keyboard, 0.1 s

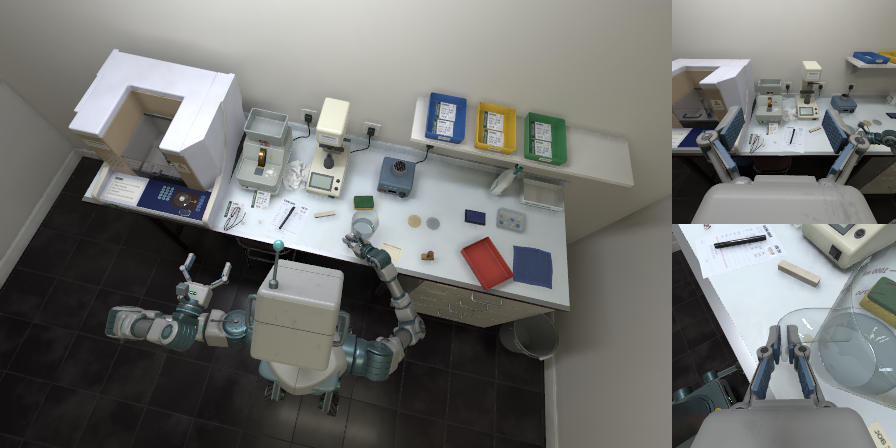R 125 1429 531, -57 57 59, 70 -4 71, 8. L -309 961 290, 23 7 97, 97 3 -23, 96. Base. Camera 1496, 5 92 39, 100 -5 0

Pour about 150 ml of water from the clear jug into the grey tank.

R> r7 x8
